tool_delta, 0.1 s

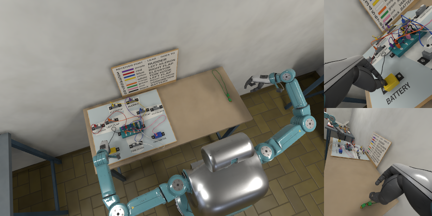R 526 1114 658, -28 95 -14, -85 -18 50, 15, tips 15 26 124, 15 68 126, 7 44 74. L -362 1283 320, 0 100 1, 33 0 -94, 0, tips 15 -39 124, 16 -55 125, 6 -44 69. Base. Camera 1356, -2 90 43, 100 2 0

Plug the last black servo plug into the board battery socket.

R500500500500500500501t500499501i500500500m500500500 L499501498500500500509t500511500i499489500m500500502
